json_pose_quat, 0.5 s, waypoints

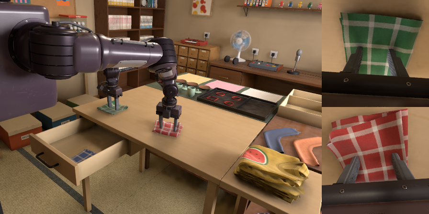R 641 -161 801, 13 5 -99, 31 -95 -1, 59. L 633 214 797, 7 0 -100, 0 100 0, 46. Base. Camera -202 -709 1332, 75 53 -39, 60 -80 6
{"right": {"position": [0.641, -0.161, 0.801], "rotation": [0.014, -0.986, -0.154, -0.066], "gripper": 0.059}, "left": {"position": [0.633, 0.214, 0.797], "rotation": [0.034, 0.002, 0.999, 0.000], "gripper": 0.046}, "base": [0.000, 0.000, 0.000]}

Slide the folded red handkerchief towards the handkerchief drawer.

{"right": {"position": [0.642, -0.162, 0.796]}, "left": {"position": [0.633, 0.214, 0.795], "rotation": [0.040, 0.002, 0.999, 0.000]}, "base": [0.000, -0.001, 0.000]}
